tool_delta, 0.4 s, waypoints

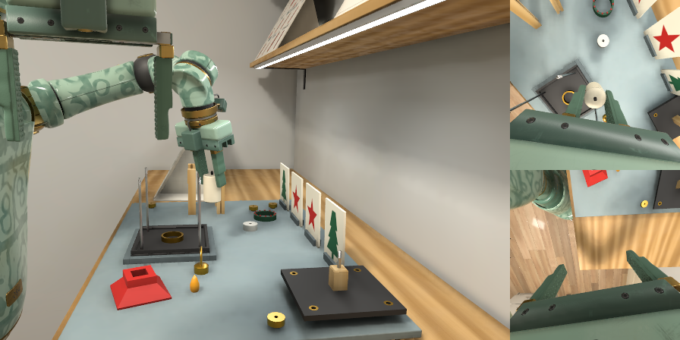R -145 30 359, -1 100 1, 94 1 33, 110. L -84 169 802, 15 97 19, 81 -1 -59, 34. Base. Camera 322, 0 18 98, 100 -2 0

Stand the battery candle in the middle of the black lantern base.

R500500500500500500500 L444447524501499500490 B500499500
